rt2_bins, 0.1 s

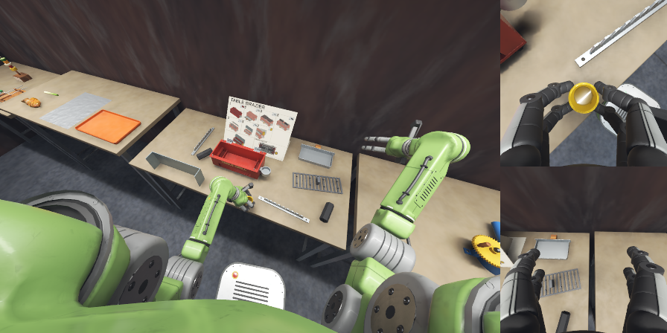R 646 -439 317, 68 -10 -72, -15 -99 0, 126, tips 18 -74 147, 18 74 147, -18 74 147, -18 -74 147. L 449 86 22, 24 -37 -89, -83 -56 1, 29, tips 19 23 146, 18 -22 146, -18 -23 146, -18 23 146. Base. Camera 104 12 819, 57 11 -81, 18 -98 0

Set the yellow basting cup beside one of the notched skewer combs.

0 128 128 128 128 128 128 0 128 128 128 128 128 128 128 128 128 128 128 128 128 128 128 128 128 128 190 128 130 128 128 126 128 128 126 128 128 130 128 128 128 128
